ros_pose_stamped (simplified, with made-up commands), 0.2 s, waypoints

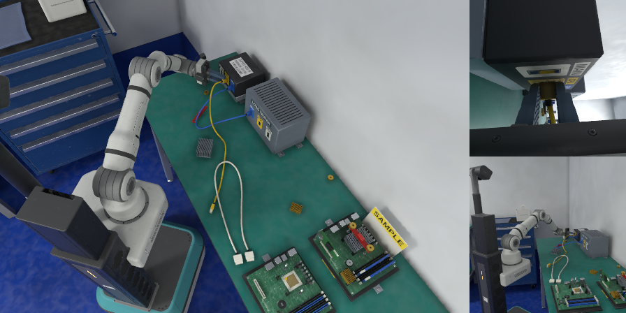R 693 -194 73, -18 -98 -1, 2 -2 100, 19. Base. Camera -368 -507 1142, 53 12 -84, 25 -97 2
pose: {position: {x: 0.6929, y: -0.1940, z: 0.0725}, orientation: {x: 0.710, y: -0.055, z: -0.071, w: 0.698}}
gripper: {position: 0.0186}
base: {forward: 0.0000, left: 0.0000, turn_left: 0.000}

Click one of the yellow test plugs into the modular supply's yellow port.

pose: {position: {x: 0.6929, y: -0.1930, z: 0.0722}, orientation: {x: 0.710, y: -0.056, z: -0.072, w: 0.698}}
gripper: {position: 0.0000}
